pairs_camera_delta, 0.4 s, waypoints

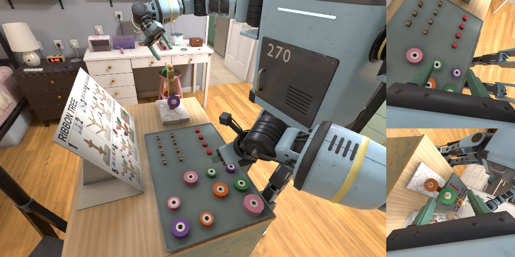R -139 -361 875, 53 85 5, 76 -44 -47, 72. L 101 78 568, -22 28 93, 88 -36 32, 72. Base. Camera 530, 4 -78 -62

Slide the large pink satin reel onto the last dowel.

R: position x=+0 y=+0 z=+0 | L: position x=+83 y=+107 z=-55 rotation rx=-19.7 ry=+0.3 rz=-3.6 | base forward=+0 left=+0 turn_left=+0.0
